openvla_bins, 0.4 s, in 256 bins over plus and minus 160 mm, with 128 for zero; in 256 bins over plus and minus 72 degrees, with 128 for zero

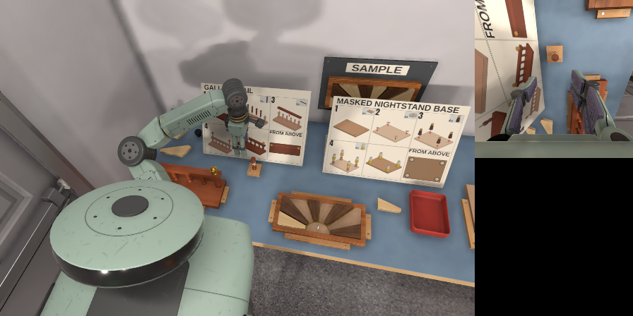R 21 -50 1124, 12 59 80, -27 80 -54, 61. Base. Camera 1047, -12 -58 -81

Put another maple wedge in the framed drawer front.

63 87 168 128 129 129 130 128 128 128
